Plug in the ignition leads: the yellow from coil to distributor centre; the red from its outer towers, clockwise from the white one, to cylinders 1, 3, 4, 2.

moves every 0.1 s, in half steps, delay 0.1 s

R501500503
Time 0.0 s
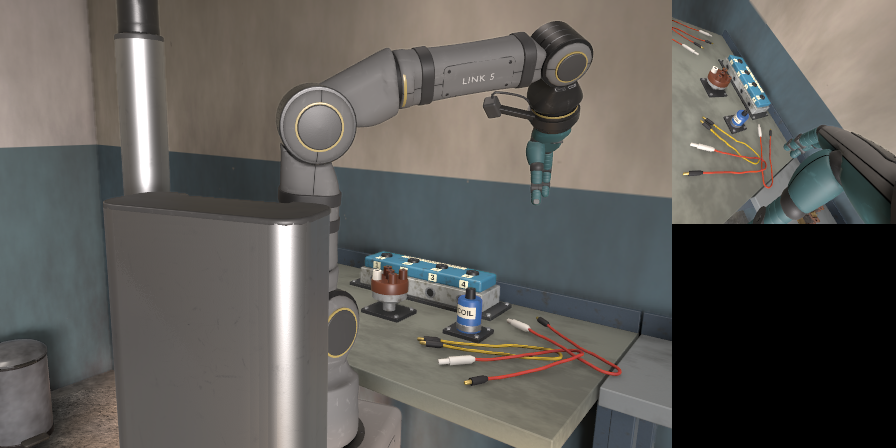C512 R573529454500600500538500592081t513490603i518589604m503590605e492504420

B501504497
B503513491
B506525482
B509537473
B511548466
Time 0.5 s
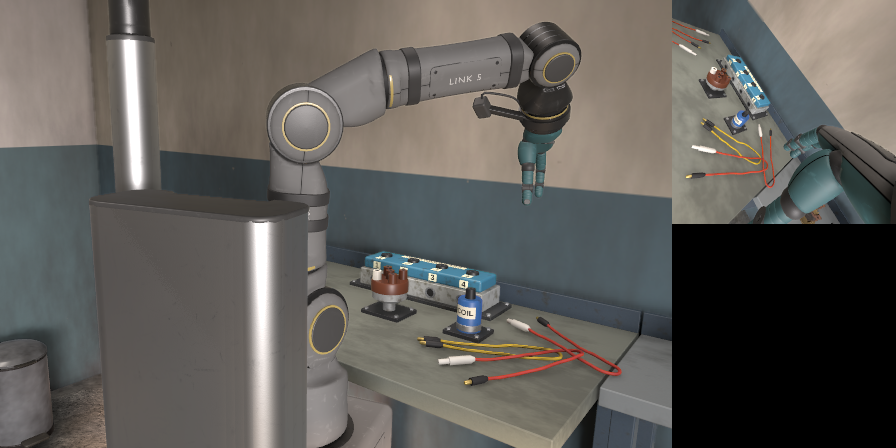C512 R568530456500600500543500590081t513490603i518589604m503590605e484504425

B514555460
B515559457
B516561455
B516561456
B515557459
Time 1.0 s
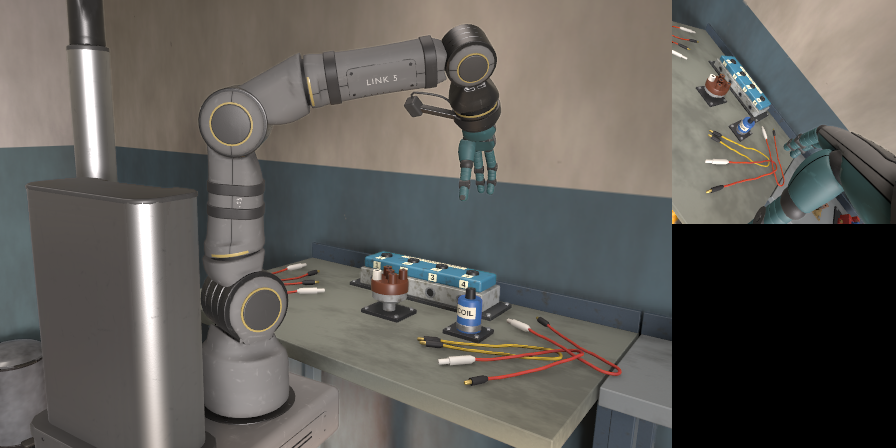C512 R545529464500600500558500581081t513490603i518589604m503590605e461504446

B512550463
B510541469
B507531477
B504519487
hold
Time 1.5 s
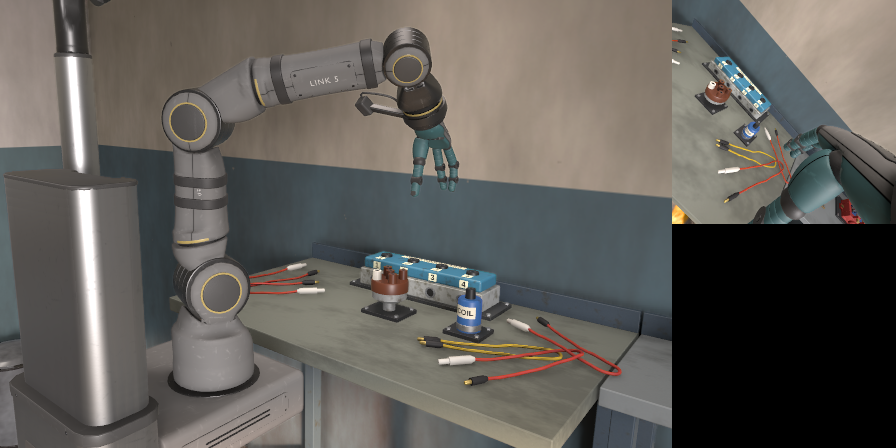C512 R535529470500600500565500576081t513490603i518589604m503590605e448504461

R504500495
hold
hold
hold
hold
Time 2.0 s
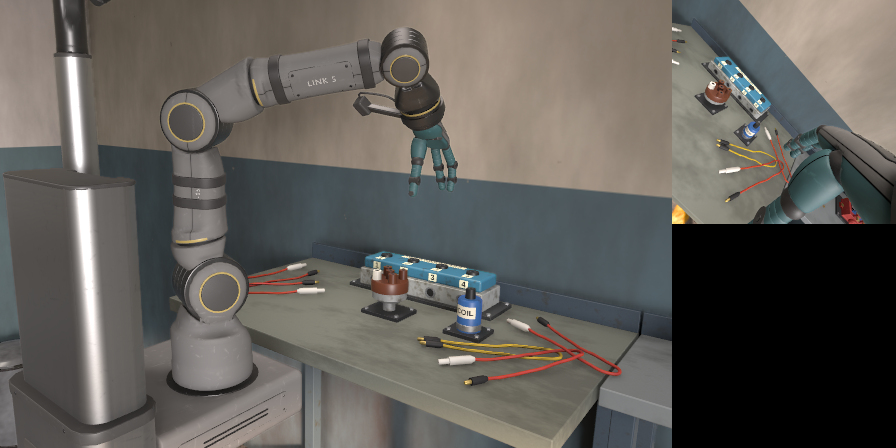C512 R536529469500600500565500576081t513490603i518589604m503590605e447504461

hold
R506512515t500504501i500497501m500496500
R510528528t500509501i500491501m500491500
R514550547t500511501i500489501m500488500
R518568561t500513500i500488500m500488500
R521584570500498500500t500511500i500490500m500488500
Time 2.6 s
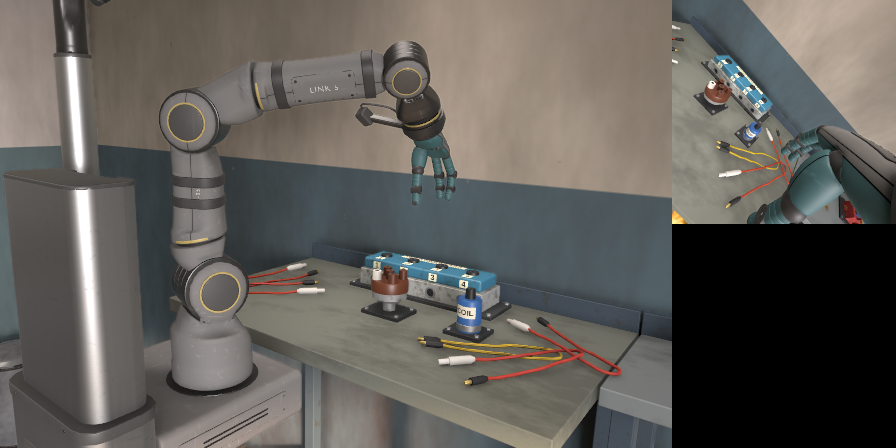C512 R538536475500600500565500576065t513501605i518577606m503578605e447504461

R523592577500494500500t500511500i500489500m500488500
R525598580502486501500t500513500i500489500m500488500
R527600580504478501500t500513500i500489500m500488500
R527600580504472501500t500511500i500489500m500489500
R525600580506470502500t500503500i500494500m500495500
